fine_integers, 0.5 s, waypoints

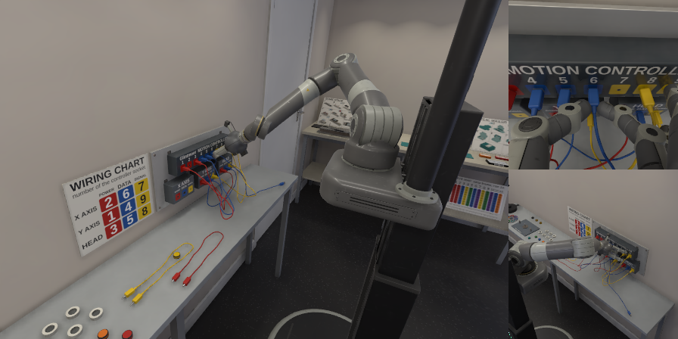R 684 -167 1067, 78 -10 -62, -12 -99 1, 6, tips 0 -15 174, 30 100 175, 0 15 177, -30 107 171. Base. Camera 68 831 1523, 36 -84 -41, -91 -42 6
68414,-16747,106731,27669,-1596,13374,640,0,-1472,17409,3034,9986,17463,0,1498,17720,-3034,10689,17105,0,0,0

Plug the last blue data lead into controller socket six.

68884,-16860,106829,27644,-1508,13467,1073,0,-1654,17427,3034,9947,17483,0,1659,17731,-3034,10689,17142,-14,0,-2
